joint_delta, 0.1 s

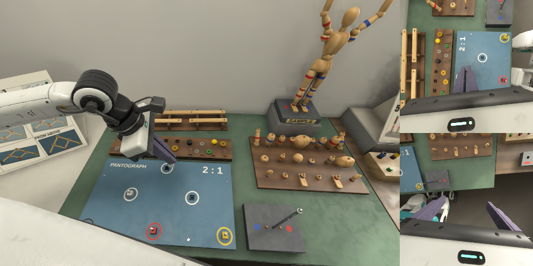R joints 101 85 -70 132 -67 112 -128, 280 -342 300, 0 0 -100, 0 -100 0, 128. L joints 59 67 -64 133 -100 74 -3, 367 173 149, 16 -34 -93, -91 -41 -1, 5. Torso joints 340. Base. Head 16 50. Camera 144 21 565, 62 18 -76, 28 -96 0

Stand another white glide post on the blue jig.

L483437473545422515600495 B500500500
